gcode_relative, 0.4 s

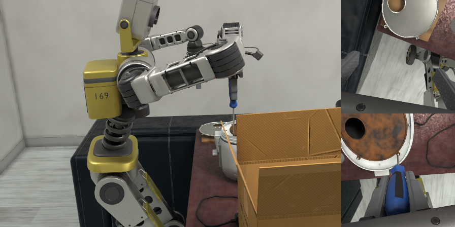R 361 -74 321, 0 2 -100, -1 -100 -2, 24. L 287 391 241, 0 0 -100, 0 -100 0, 110. Base. Camera 97 -1621 817, 3 94 -33, 100 -6 -7

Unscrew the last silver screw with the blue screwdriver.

T1 G91 G1 X1.4 Y1.6 Z0.1 A-0.1 B0.2 C40.3 S0.0
